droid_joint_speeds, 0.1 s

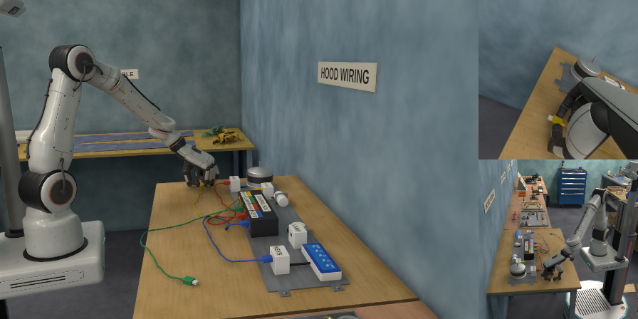R joints -40 14 116 -62 40 90, 558 315 -7, 3 13 -99, 95 -30 -1, 3, tips 24 48 154, 26 82 156, 9 61 97, -14 57 86, -30 57 78. Torso joints 411. Base. Camera 251 -1172 483, 29 93 -24, 95 -30 -2

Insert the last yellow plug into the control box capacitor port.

[0.01, -0.05, -0.03, 0.07, 0.05, -0.12, 1.00, 0.007, 0.038, -0.010, 0.004, -0.049, -0.019, 0.000, 0.000, 0.000, 0.000, 0.000, 0.000, 0.000, 0.000, 0.000, 0.001, 0.000, 0.000, 0.00]
